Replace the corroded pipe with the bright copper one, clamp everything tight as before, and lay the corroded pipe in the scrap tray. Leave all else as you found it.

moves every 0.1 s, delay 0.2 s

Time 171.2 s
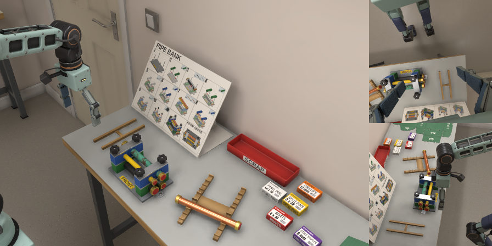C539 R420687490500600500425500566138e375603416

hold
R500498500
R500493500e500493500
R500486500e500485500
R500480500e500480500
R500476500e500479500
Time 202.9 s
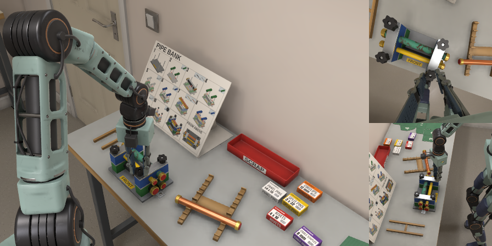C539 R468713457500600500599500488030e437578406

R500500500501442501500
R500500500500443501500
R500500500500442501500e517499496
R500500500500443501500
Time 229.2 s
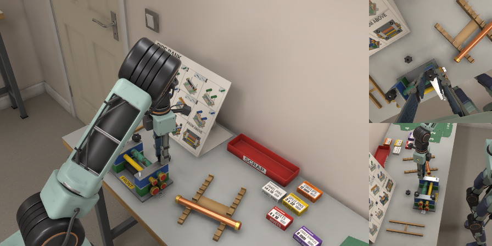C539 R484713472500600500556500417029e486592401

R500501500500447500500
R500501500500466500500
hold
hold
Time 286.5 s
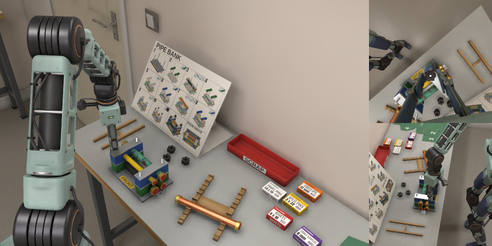C539 R444713483500600500481500598038e439586417

R500500500500557499500
R500500500500557500500
R500500500500557500500
R500501500499556499500e486503502
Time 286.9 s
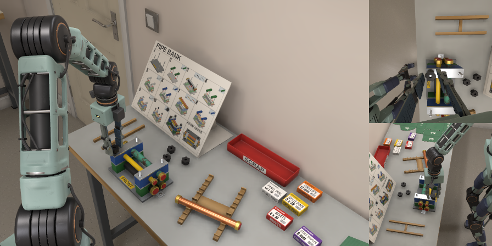C539 R444713483500600500564500577038e432586418

R500501500499553499500
R501500500500533500500e486503501
hold
hold
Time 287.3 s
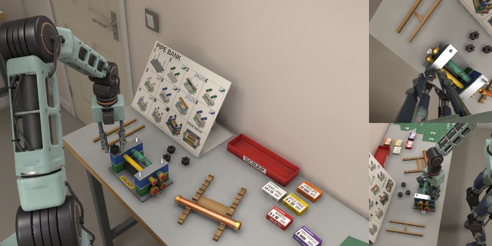C539 R444713483500600500600500504038e425587418

hold
R500500500500498500483
R499500500500493500500
R500500500500473500500
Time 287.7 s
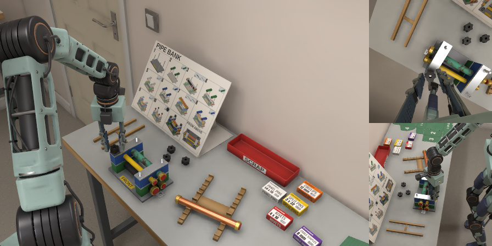C539 R444713483500600500600500494038e423588418

R500500500500453500500
R500500500500445500500
R500500500500443500500
R500500500500443501500
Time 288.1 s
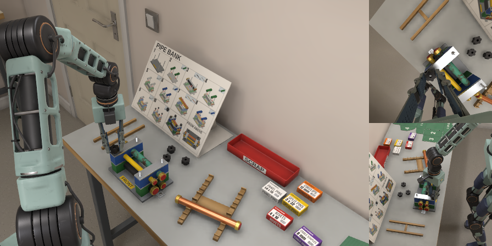C539 R444713483500600500594500533030e427587418

R500500500500444501500
R500500500500442501500
R500500500500442501500
R500500500500443501500
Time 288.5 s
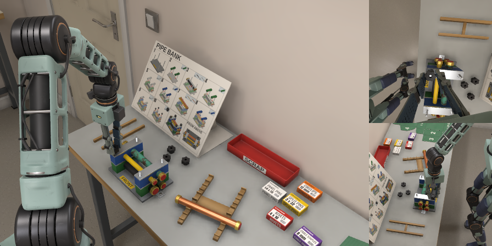C539 R444713483501600500537500593029e434586418

R500500500500443501500
R500500500500443501500
R500500500500443501500
R500500500500443501500
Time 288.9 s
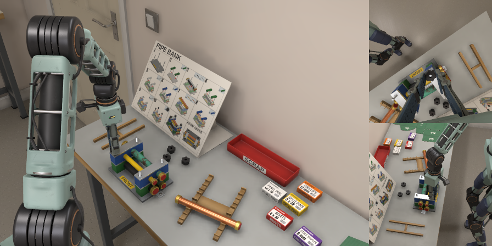C539 R444713483501600500452500588029e441585417

R500500500500443501500
R500500500500443501500
R500500500500443501500
R500500500500444501500
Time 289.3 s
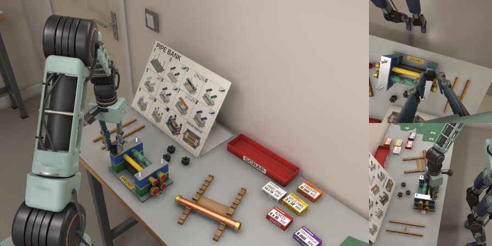C539 R444713483501600500402501520029e448586417

R500500500500443501500
R500500500499443501500
R500500500499442501500
R500500500500442501500
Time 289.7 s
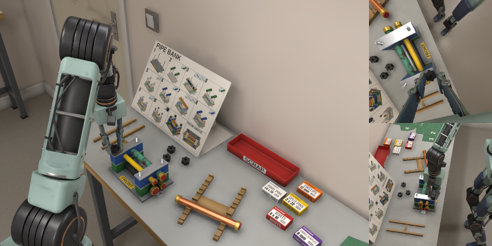C539 R444713483501600501421501438029e456587416

R500500500500443501500e524509500
R500500500500443501500
R500500500500443501500
R500500500500444500500
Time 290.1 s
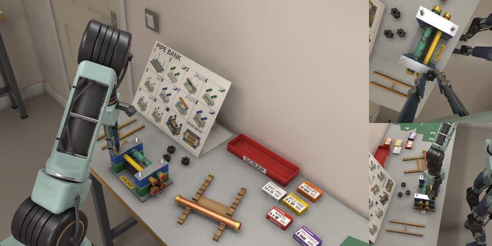C539 R444713483500600500486501401029e464590416

R500500500500444500500
R500500500500443500500
R500500500500443500500
R500500500500442500500
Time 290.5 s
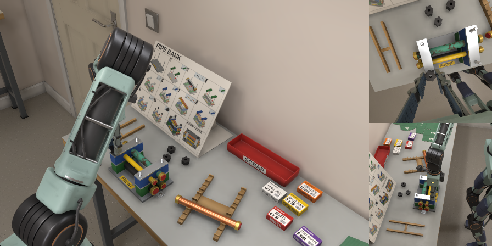C539 R444713483500600500575500433029e473594416

R500500500500446500500
R500500500500467500500
R500500500500488500500
hold
